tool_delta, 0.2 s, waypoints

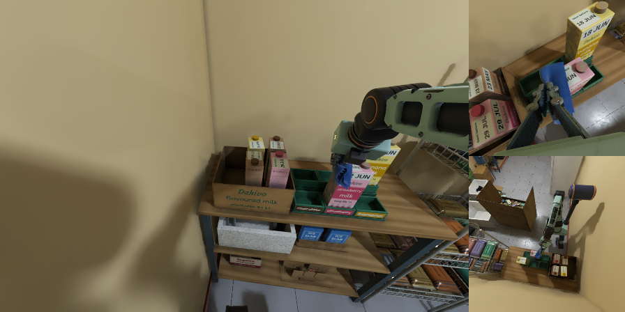R 321 314 417, 24 80 55, 92 0 -40, 3. Base. Head 4 35. Camera 552, 0 58 81, 100 0 0

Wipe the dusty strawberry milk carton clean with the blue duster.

R479500528500500500497
